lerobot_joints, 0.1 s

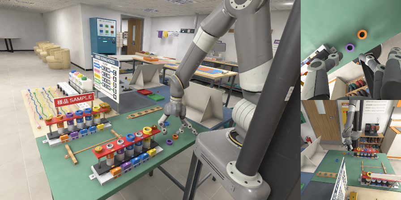R joints -77 16 -52 141 14 37 103, 354 154 883, -1 -1 -100, -31 -95 1, 47, tips 0 -36 176, 30 117 163, 0 34 178, -30 125 157. Torso joints 725. Base. Camera -275 549 1347, 86 -35 -37, -35 -94 8
{"j1.pos": -76.9, "j2.pos": 16.1, "j3.pos": -52.3, "j4.pos": 140.6, "j5.pos": 14.4, "j6.pos": 37.3, "j7.pos": 103.4, "grip.pos": 31, "thumb_x.pos": 0.0, "thumb_y.pos": -36.3, "thumb_z.pos": 176.1, "index_x.pos": 30.3, "index_y.pos": 117.5, "index_z.pos": 163.2, "middle_x.pos": 0.0, "middle_y.pos": 34.1, "middle_z.pos": 177.9, "ring_x.pos": -30.3, "ring_y.pos": 124.7, "ring_z.pos": 157.1, "t1.pos": 724.7, "forward.pos": 0.0, "left.pos": 0.0, "turn_left.pos": 0.0}

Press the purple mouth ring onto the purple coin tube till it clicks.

{"j1.pos": -73.4, "j2.pos": 18.3, "j3.pos": -49.0, "j4.pos": 141.1, "j5.pos": 20.1, "j6.pos": 34.4, "j7.pos": 100.9, "grip.pos": 31, "thumb_x.pos": 0.0, "thumb_y.pos": -36.2, "thumb_z.pos": 176.2, "index_x.pos": 30.3, "index_y.pos": 124.4, "index_z.pos": 156.5, "middle_x.pos": 0.0, "middle_y.pos": 33.8, "middle_z.pos": 178.2, "ring_x.pos": -30.3, "ring_y.pos": 124.2, "ring_z.pos": 157.0, "t1.pos": 724.8, "forward.pos": 0.0, "left.pos": 0.1, "turn_left.pos": 0.0}
